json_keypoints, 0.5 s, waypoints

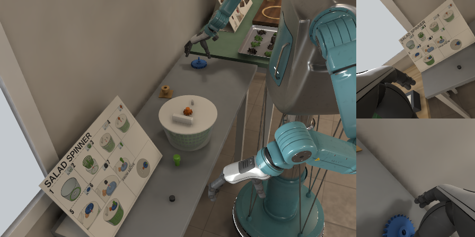R 415 -458 66, 0 0 -100, 97 -25 0, 96, tips 15 -11 123, 24 104 125, 6 105 125. L 297 551 287, 0 0 -100, -100 0 0, 96, tips 15 12 123, 21 -106 124, 4 -106 125. Base. Camera 371 1077 1006, 8 -74 -66, -100 -6 -6
{"right": {"points": [415.3, -458.3, 185.6, 359.0, -443.0, 65.8, 471.2, -472.4, 65.5], "thumb": [15.0, -11.2, 123.3], "index": [23.9, 103.9, 124.9], "middle": [6.3, 105.2, 125.2]}, "left": {"points": [296.9, 550.8, 406.5, 238.9, 550.8, 286.5, 354.9, 550.8, 286.5], "thumb": [15.2, 12.0, 123.1], "index": [21.2, -105.7, 124.2], "middle": [4.1, -106.2, 125.3]}, "base": [0.0, 0.0, 0.000]}

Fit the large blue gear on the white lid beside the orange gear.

{"right": {"points": [414.8, -467.8, 180.9, 358.9, -452.5, 60.9, 470.9, -482.3, 60.9], "thumb": [15.1, -10.8, 123.5], "index": [23.9, 104.8, 125.1], "middle": [6.3, 105.0, 125.7]}, "left": {"points": [296.9, 550.9, 406.6, 238.9, 550.8, 286.6, 354.9, 550.8, 286.6]}, "base": [-0.2, 0.1, 0.000]}
